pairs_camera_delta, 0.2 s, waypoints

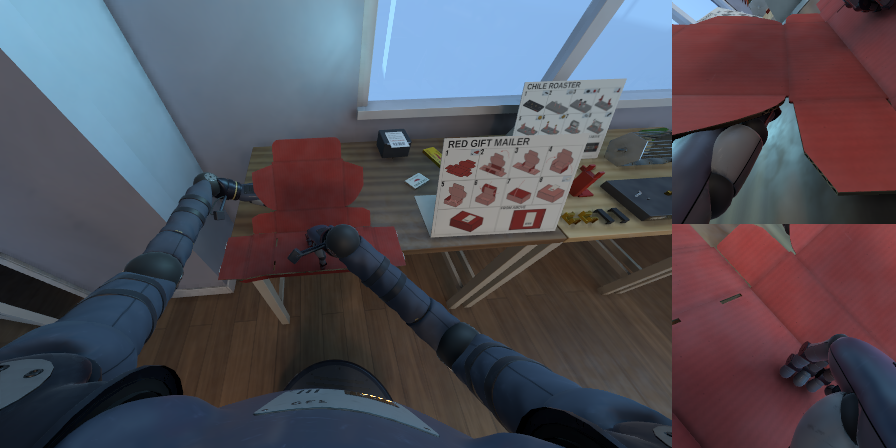R -58 88 677, -8 63 77, -42 -72 55, 75, tips 14 2 124, 21 91 126, 3 92 125, -12 93 121, -27 91 109. L -225 -55 808, 26 41 87, -94 32 13, 28, tips 55 -104 75, 26 -141 101, 5 -154 102, -17 -145 97, -40 -123 85. Base. Head 5 52. Camera 1404, 0 -62 -79

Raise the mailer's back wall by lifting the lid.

R: position x=-2 y=+12 z=+8 rotation rx=-2.3 ry=-0.4 rz=-0.7 grip=+3 thumb thumb_x=+3 thumb_y=+0 thumb_z=+0 index index_x=+0 index_y=+0 index_z=+0 middle middle_x=+4 middle_y=+5 middle_z=+3 ring ring_x=+0 ring_y=+0 ring_z=+0 little little_x=-1 little_y=+3 little_z=-1 | L: position x=-1 y=-6 z=-25 rotation rx=-2.5 ry=-4.4 rz=+7.3 grip=-1 thumb thumb_x=+0 thumb_y=-1 thumb_z=-1 index index_x=+0 index_y=-2 index_z=-3 ring ring_x=+0 ring_y=+0 ring_z=+0 little little_x=+0 little_y=+0 little_z=+0 | base forward=+0 left=+0 turn_left=+0.0
